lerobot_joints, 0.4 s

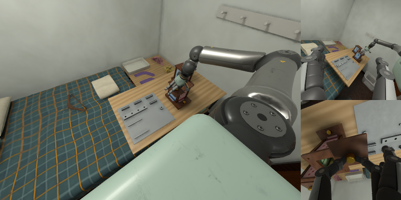R joints 91 88 -103 108 -69 -10 31, 438 -522 271, 20 -5 -98, 23 97 0, 17, tips 0 -19 144, 23 82 143, 0 16 146, -23 84 143. L joints -8 134 -65 130 77 42 -157, 373 317 559, 51 -85 -9, -78 -51 38, 126, tips 0 76 145, 23 -74 147, 0 -74 147, -23 -74 147. Torso joints 905. Base. Head -35 53. Camera 113 -43 843, 49 -34 -80, -57 -82 0
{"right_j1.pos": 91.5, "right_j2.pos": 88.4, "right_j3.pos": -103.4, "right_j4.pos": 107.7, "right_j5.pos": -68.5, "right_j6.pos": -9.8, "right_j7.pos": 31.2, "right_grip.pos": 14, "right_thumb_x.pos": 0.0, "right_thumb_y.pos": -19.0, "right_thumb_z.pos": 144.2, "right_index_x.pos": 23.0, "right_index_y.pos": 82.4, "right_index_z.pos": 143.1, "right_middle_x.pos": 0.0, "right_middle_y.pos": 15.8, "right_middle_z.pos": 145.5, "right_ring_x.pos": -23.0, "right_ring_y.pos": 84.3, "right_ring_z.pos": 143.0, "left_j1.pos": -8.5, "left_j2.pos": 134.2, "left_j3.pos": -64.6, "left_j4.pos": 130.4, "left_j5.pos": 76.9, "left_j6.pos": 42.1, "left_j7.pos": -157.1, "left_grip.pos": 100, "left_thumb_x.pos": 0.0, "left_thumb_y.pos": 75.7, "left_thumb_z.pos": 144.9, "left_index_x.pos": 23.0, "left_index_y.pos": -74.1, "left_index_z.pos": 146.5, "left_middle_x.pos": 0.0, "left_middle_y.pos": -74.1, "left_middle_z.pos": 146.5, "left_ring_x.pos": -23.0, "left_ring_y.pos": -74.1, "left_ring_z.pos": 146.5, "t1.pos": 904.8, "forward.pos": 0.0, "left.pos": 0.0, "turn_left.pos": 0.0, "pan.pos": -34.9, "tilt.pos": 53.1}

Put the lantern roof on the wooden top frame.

{"right_j1.pos": 92.4, "right_j2.pos": 83.4, "right_j3.pos": -102.9, "right_j4.pos": 86.3, "right_j5.pos": -68.4, "right_j6.pos": -2.6, "right_j7.pos": 15.7, "right_grip.pos": 2, "right_thumb_x.pos": 0.0, "right_thumb_y.pos": -4.3, "right_thumb_z.pos": 138.3, "right_index_x.pos": 23.0, "right_index_y.pos": 78.5, "right_index_z.pos": 145.1, "right_middle_x.pos": 0.0, "right_middle_y.pos": -5.7, "right_middle_z.pos": 135.7, "right_ring_x.pos": -23.0, "right_ring_y.pos": 89.8, "right_ring_z.pos": 139.2, "left_j1.pos": -8.5, "left_j2.pos": 134.2, "left_j3.pos": -64.7, "left_j4.pos": 130.4, "left_j5.pos": 76.9, "left_j6.pos": 42.2, "left_j7.pos": -157.2, "left_grip.pos": 100, "left_thumb_x.pos": 0.0, "left_thumb_y.pos": 75.7, "left_thumb_z.pos": 144.9, "left_index_x.pos": 23.0, "left_index_y.pos": -74.1, "left_index_z.pos": 146.5, "left_middle_x.pos": 0.0, "left_middle_y.pos": -74.1, "left_middle_z.pos": 146.5, "left_ring_x.pos": -23.0, "left_ring_y.pos": -74.1, "left_ring_z.pos": 146.5, "t1.pos": 905.5, "forward.pos": 0.0, "left.pos": 0.1, "turn_left.pos": 0.0, "pan.pos": -34.8, "tilt.pos": 53.0}
